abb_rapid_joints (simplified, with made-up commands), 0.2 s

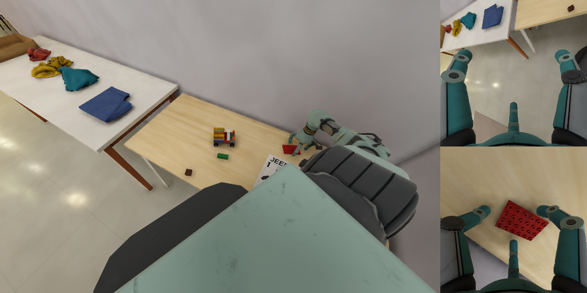R joints -10 60 6 57 91 -82 -62, 237 -698 28, 0 1 -100, 62 78 1, 88, tips 0 -52 147, 45 26 147, -45 26 147. L joints -30 68 74 121 -109 105 -142, 346 463 496, 66 -35 -66, -56 -82 -12, 142, tips 0 82 147, 71 -41 147, -71 -41 147. Torso joints 471. Base. Head -35 55. Camera 82 -42 756, 47 -33 -82, -57 -82 0
T_ROB_R: MoveAbsJ [-10.5,59.8,6.1,56.6,91.4,-82.4,-61.5], v10, fine, tool0;
T_ROB_R: g_MoveTo 88.1;
T_ROB_R: Set_thumb [0.0,-52.4,146.7];
T_ROB_R: Set_index [45.0,26.1,146.6];
T_ROB_R: Set_middle [-44.9,25.7,146.8];
T_ROB_L: MoveAbsJ [-30.4,67.8,73.8,121.5,-109.0,105.3,-142.3], v10, fine, tool0;
T_ROB_L: g_MoveTo 142.1;
T_ROB_L: Set_thumb [0.0,82.0,146.6];
T_ROB_L: Set_index [71.1,-41.1,146.5];
T_ROB_L: Set_middle [-71.1,-41.1,146.5];
Set_torso [471.0];
Set_base [0.0,0.0,0.0];
Set_head [-34.9,54.8];

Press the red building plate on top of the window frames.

T_ROB_R: MoveAbsJ [-7.6,58.4,4.4,53.8,89.2,-81.4,-63.1], v80, fine, tool0;
T_ROB_R: g_MoveTo 88.4;
T_ROB_R: Set_thumb [0.0,-52.7,146.7];
T_ROB_R: Set_index [45.1,26.6,146.7];
T_ROB_R: Set_middle [-45.2,25.8,146.8];
T_ROB_L: MoveAbsJ [-30.5,67.7,74.0,121.5,-109.0,105.4,-142.4], v10, fine, tool0;
